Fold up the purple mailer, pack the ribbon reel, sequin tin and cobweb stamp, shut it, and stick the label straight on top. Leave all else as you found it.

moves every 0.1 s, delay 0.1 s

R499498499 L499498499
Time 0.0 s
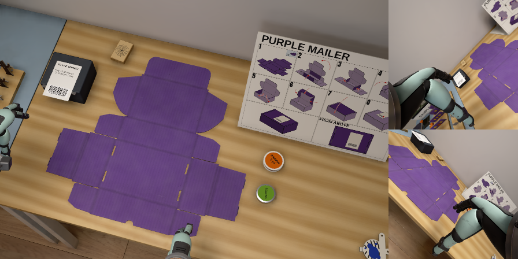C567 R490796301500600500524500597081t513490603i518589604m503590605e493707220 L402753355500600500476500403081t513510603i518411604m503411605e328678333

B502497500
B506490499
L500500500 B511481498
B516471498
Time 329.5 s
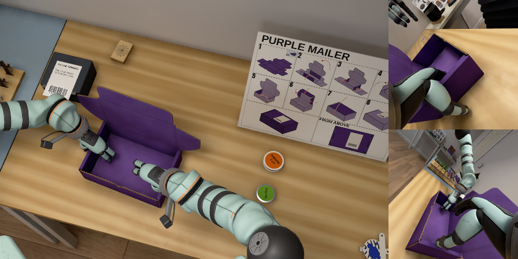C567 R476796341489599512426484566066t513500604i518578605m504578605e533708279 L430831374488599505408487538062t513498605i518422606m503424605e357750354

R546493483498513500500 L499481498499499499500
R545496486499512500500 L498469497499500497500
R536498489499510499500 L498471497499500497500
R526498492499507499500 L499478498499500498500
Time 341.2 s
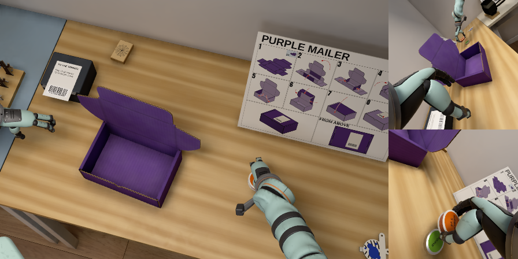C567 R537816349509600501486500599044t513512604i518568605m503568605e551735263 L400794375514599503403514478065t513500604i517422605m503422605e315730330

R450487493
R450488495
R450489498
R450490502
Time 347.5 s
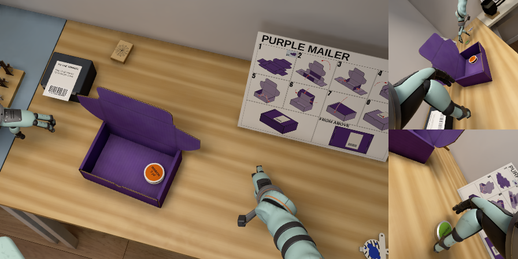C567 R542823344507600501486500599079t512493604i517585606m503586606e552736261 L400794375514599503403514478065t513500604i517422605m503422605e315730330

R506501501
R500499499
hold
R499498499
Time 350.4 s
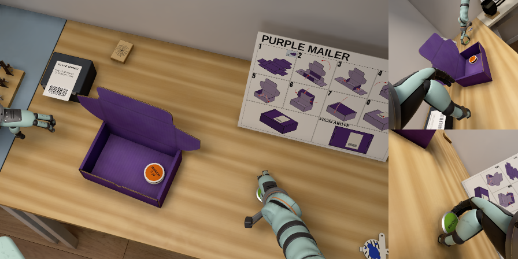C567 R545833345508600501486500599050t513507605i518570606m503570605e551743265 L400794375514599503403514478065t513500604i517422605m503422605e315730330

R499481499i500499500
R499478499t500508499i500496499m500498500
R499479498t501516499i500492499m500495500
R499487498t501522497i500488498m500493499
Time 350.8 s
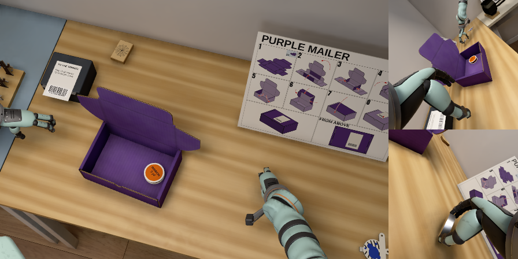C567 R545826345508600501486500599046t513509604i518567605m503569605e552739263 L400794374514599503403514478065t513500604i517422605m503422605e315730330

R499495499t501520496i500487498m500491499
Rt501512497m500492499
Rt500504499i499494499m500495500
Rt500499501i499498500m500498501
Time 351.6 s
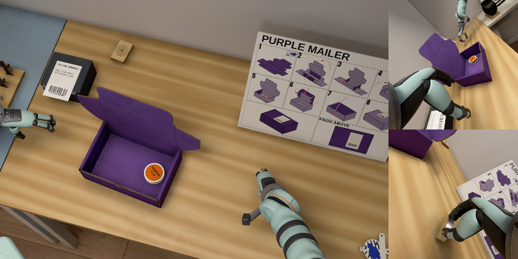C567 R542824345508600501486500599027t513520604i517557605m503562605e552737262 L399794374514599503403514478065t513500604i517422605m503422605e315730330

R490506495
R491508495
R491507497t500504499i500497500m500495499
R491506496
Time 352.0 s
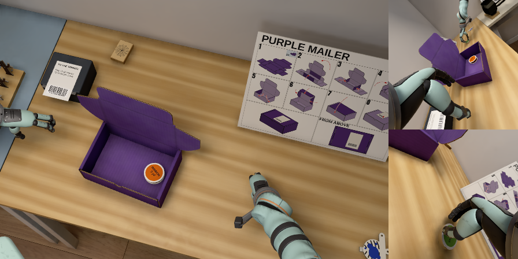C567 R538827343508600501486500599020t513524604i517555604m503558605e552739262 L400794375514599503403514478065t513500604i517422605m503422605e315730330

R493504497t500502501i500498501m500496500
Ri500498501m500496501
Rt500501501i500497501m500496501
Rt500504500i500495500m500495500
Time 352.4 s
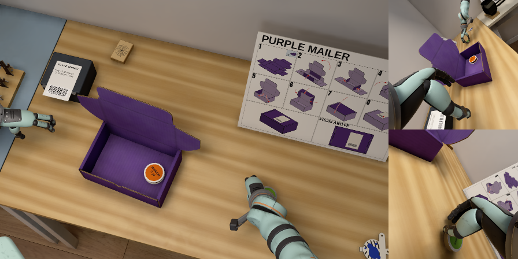C567 R536829343508600501486500599014t513526605i517552605m503553605e552741262 L399794374514599503403514478065t513500604i517422605m503422605e315730330

Rt500505500i500494500m500494500
Rt500505500i500494500m500494500
Rt500504500i500494500m500495500
Rt500505500i500495500m500494500
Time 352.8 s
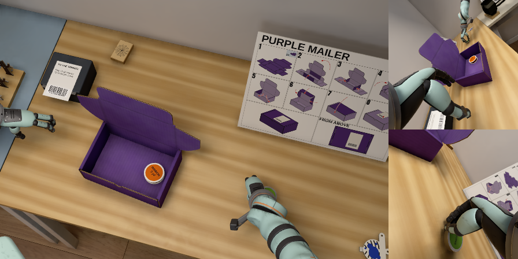C567 R536829343508600501486500599002t513531605i517545606m503546606e552741262 L400794375514599503403514478065t513500604i517422605m503422605e315730330

R500497499t500505500
R501497499500500499500t500503499i500497499m500499499
R498501498t500505498i500495498m500498498
R495505497m500498499
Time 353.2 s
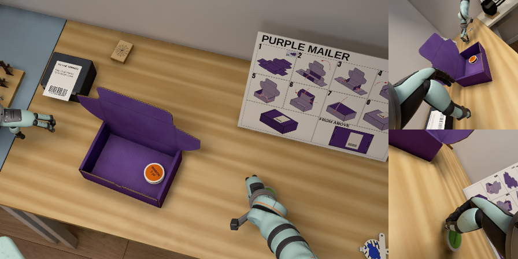C567 R536829343509600501486500599000t513534604i518543606m503542605e552741262 L400794375514599503403514478065t513500604i517422605m503422605e315730330

R496504498i500496499
hold
hold
hold
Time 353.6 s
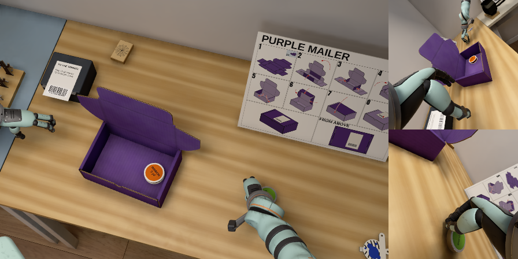C567 R535830342509600501486500599000t513535604i518542606m503541605e552742262 L400794375514599503403514478065t513500604i517422605m503422605e315730330

R500496499i499497499m501500500
R501493499t500494502i500508502m500510503
R502493500t500474503i502527503m499529503
R503494500t500462501i501537501m500538501
R503495499t500467499i499530499m500529499
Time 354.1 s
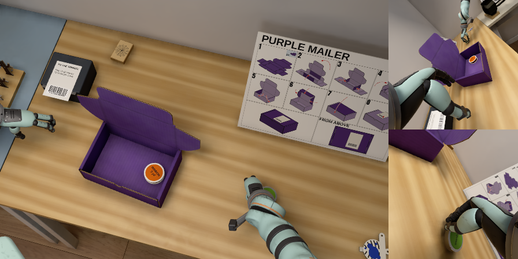C567 R536828343509600501486500599010t512528606i518550607m503551607e552741262 L400794374514599503403514478065t513500604i517422605m503422605e315730330

R503496498i499521497m501518497
R504497498500500501500i499513497m500509498
R505498499
R505498498
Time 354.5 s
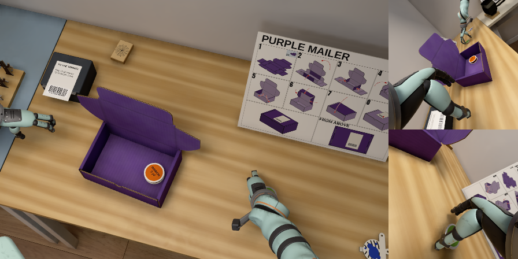C567 R538827342508600501486500599073t512496605i518579607m503583606e552739261 L400794374514599503403514478065t513500604i517422605m503422605e315730330

R504498498
R504498498500500501500
R504498498
R505498498
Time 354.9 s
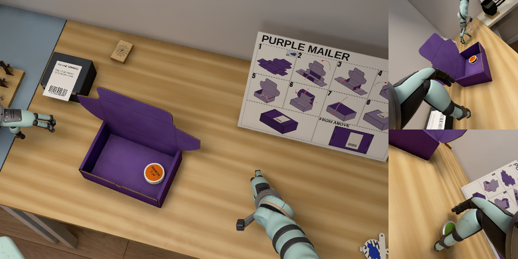C567 R540827342507600501486500599075t512495605i517581607m503584605e552739261 L400794375514599503403514478065t513500604i517422605m503422605e315730330

R505498498500500501500
R505499498
R504499498
R504498499
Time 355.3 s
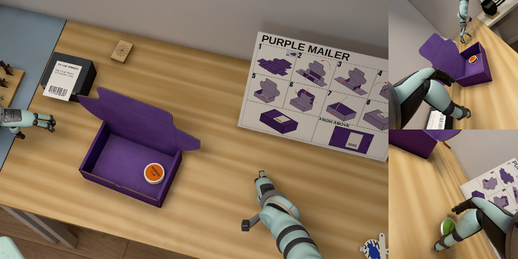C567 R542827342506600501486500599075t512495605i517581607m503584605e552738261 L400794375514599503403514478065t513500604i517422605m503422605e315730330

R505498498500500501500
R505498498
R504498498
R504498498
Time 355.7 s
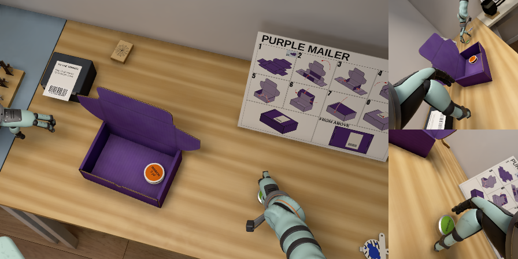C567 R545826341505600501486500599075t512495605i517581607m503584605e552737261 L400794375514599503403514478065t513500604i517422605m503422605e315730330

R504498498500500501500
R504499498
R504499498e499499503
hold
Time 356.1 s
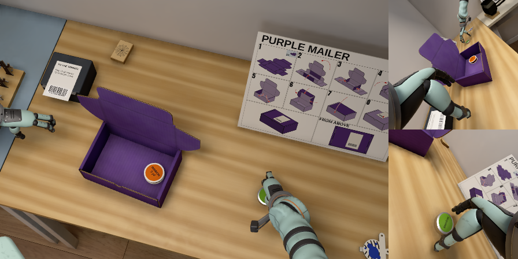C567 R547826341504600501486500599075t512495605i517581607m503584605e552737260 L400794374514599503403514478065t513500604i517422605m503422605e315730330

R500498499
hold
hold
hold
R497504505
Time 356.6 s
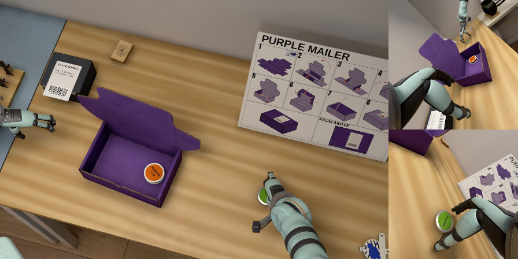C567 R548827341504600501486500599075t512495605i517581607m503584605e552736261 L400794375514599503403514478065t513500604i517422605m503422605e315730330

R496510509
R497514506
R498515501
R499509499
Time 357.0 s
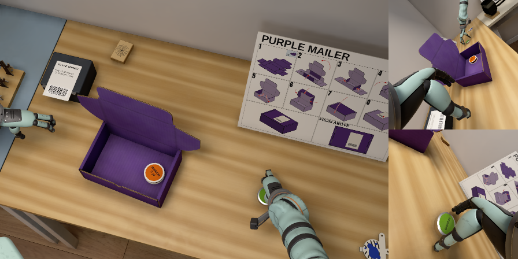C567 R547831344504600500486500599075t512495605i517582607m503584605e551739265 L400794375514599503403514478065t513500604i517422605m503422605e315730330

hold
hold
Ri500503499
Rt500501500m500497500
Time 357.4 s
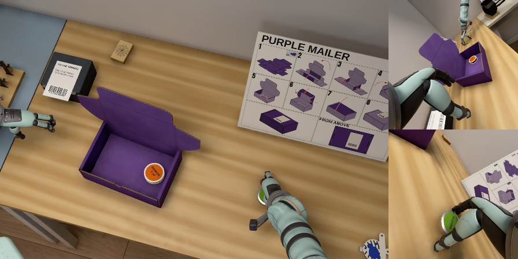C567 R547834343504600501486500599076t512495605i517582606m503584605e551741266 L400794374514599503403514478065t513500604i517422605m503422605e315730330

Rt500504500i500501499m500495500
Ri500501499
Ri500501499m500495500
Rt500503500i500502499m500495500
Rm500495500
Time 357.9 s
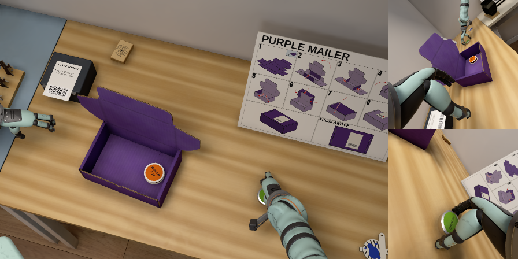C567 R547834344504600501486500599068t512499605i517580607m503579605e551741266 L400794375514599503403514478065t513500604i517422605m503422605e315730330

Rt500503500i501507498m500495500
Rt500503500m500495500
Rm500495500
Rt500502500m500495500
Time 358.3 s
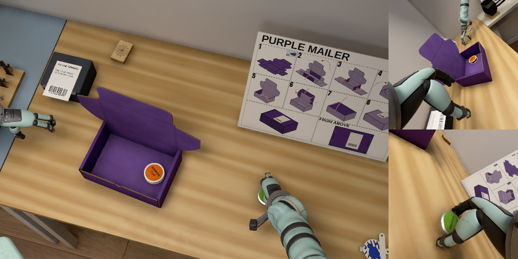C567 R547834344504600501486500599063t512502605i518582606m503573605e551741266 L400794375514599503403514478065t513500604i517422605m503422605e315730330

Rt500502500m500495500
Ri500503499m500495500
Rt500502500m500495500
Rt500502500m500495500
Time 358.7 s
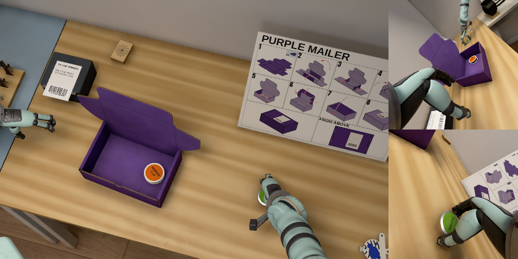C567 R547834344504600501486500599059t513504605i518584606m503567605e551741266 L400794375514599503403514478065t513500604i517422605m503422605e315730330

Rm500495500
Rt500503500i500499500m500499499
Rt500511500i500494502m500497499
Rt501519498i499489502m500495498
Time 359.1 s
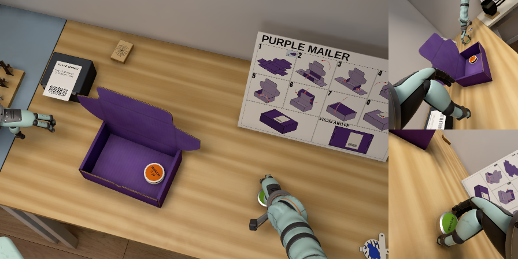C567 R547834344504600501486500599055t513506605i518582607m503565605e551741266 L400794375514599503403514478065t513500604i517422605m503422605e315730330

Rt501519498m500493498
Rt500518498i500492501m500489498
Rt500517498i500494500m501484497
Rt499516497m501482496
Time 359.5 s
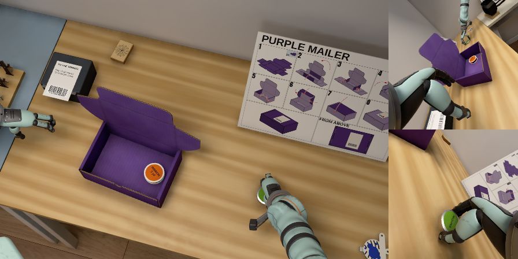C567 R547833344504600501486500599047t514512605i517574608m503568606e551741266 L399794375514599503403514478065t513500604i517422605m503422605e315730330

Rt499516497
Rt498517497i500497499m501481495
hold
hold
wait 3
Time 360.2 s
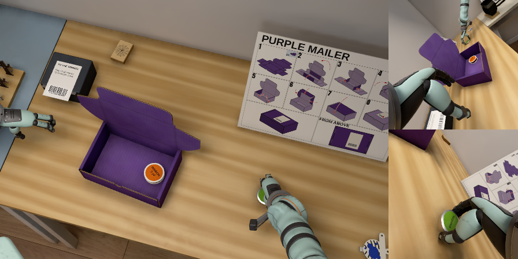C567 R547833344504600501486500599046t514511605i517572606m503567606e551741266 L399794375514599503403514478065t513500604i517422605m503422605e315730330

hold
hold
hold
Rt497518497m501482495
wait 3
R499490499
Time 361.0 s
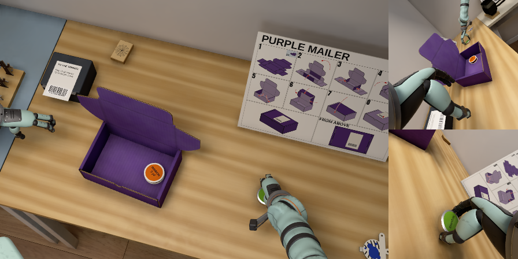C567 R547833344504600501486500599046t513511605i517572606m503567606e551741266 L399794375514599503403514478065t513500604i517422605m503422605e315730330

R499481499
R499477499t498517497i500495500m501483495
R499478499
R499486499
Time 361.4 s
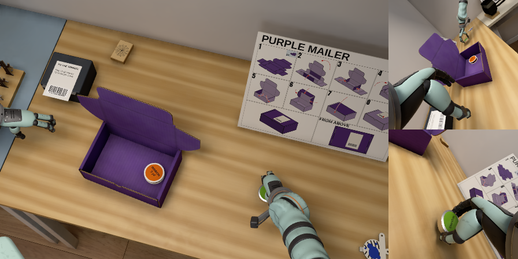C567 R547826344504600501486500599045t512511605i517570606m503567606e552737263 L400794374514599503403514478065t513500604i517422605m503422605e315730330

hold
Ri500498500m501484496
R499499499
R496497498
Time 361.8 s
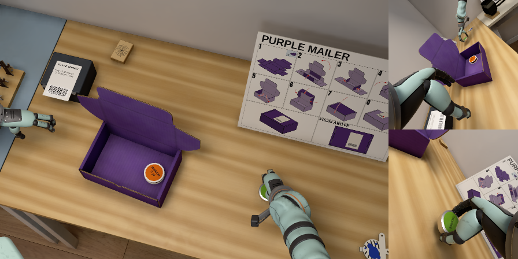C567 R547824344504600500486500599045t511510604i517570607m503567606e552736262 L400794375514599503403514478065t513500604i517422605m503422605e315730330

R479491498
R460485498
R453482499
R452483499
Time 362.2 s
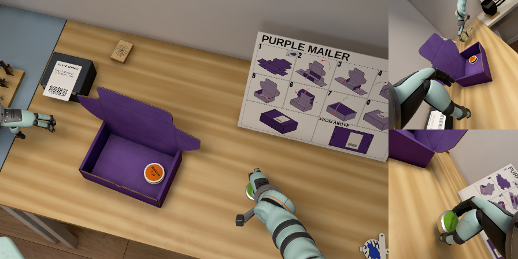C567 R532819343504600501486500599045t511510604i517570607m503567606e551733262 L400794374514599503403514478065t513500604i517422605m503422605e315730330

R452484500
R452486502e494497517
R452488504
R452488505500500501500t501518497
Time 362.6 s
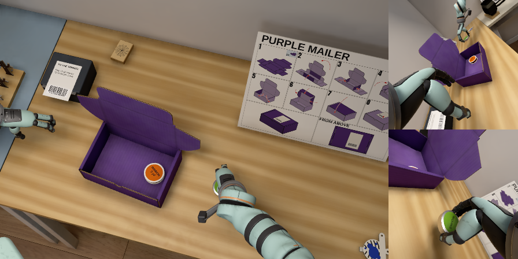C567 R514814344504600501486500599045t511510604i517570607m503567606e550732266 L400794374514599503403514478065t513500604i517422605m503422605e315730330

R452489506
R451491507
R451493509
R453494511e477499536
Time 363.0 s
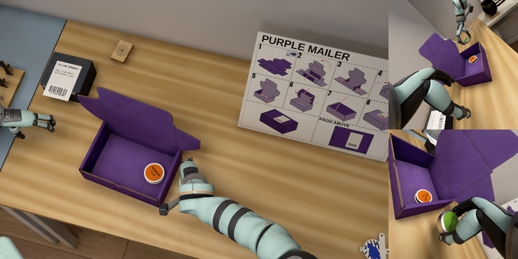C567 R492810348504600500486500599045t512510604i517570607m503567606e545733278 L399794375514599503403514478065t513500604i517422605m503422605e315730330

R453496512e471499538
R453497513
R454498515
R455502516
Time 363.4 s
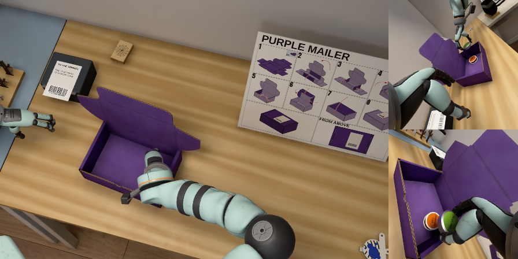C567 R471809354504600500486500599045t512510604i517570607m503567606e533733294 L399794375514599503403514478065t513500604i517422605m503422605e315730330

R460506515
R468513513
R482524507
R495534501e491526507
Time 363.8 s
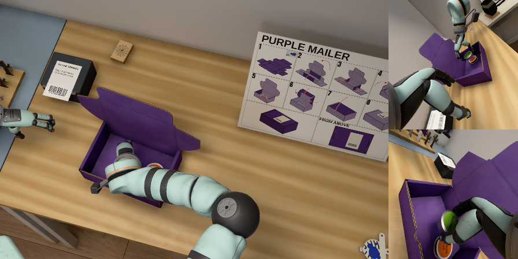C567 R454814361504600500486501599045t512510604i517570607m503567606e518737306 L399794375514599503404514478065t513500604i517422605m503422605e315730330

R501536499
R502533499
R501525499
R501516499
